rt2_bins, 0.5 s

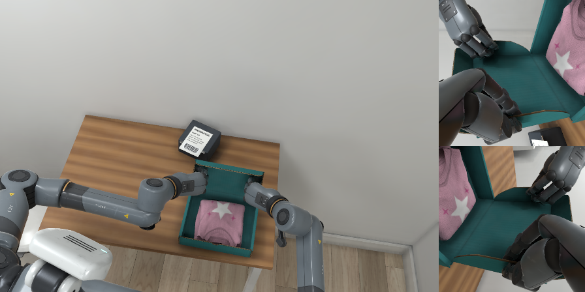R 587 -284 188, 77 -5 -64, 8 100 1, 0, tips 16 39 123, 24 52 124, 6 54 124, -13 55 121. L 568 -81 188, 74 18 -65, -25 97 -2, 0, tips 16 -39 123, 24 -52 125, 6 -54 125, -13 -56 121. Base. Camera -112 -246 1323, 58 9 -81, 25 -97 8

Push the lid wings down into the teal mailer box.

0 111 126 120 132 93 127 255 128 128 128 128 128 128 128 128 128 128 128 128 111 126 120 131 92 127 255 128 128 128 128 128 129 128 128 128 128 128 127 128 128 128
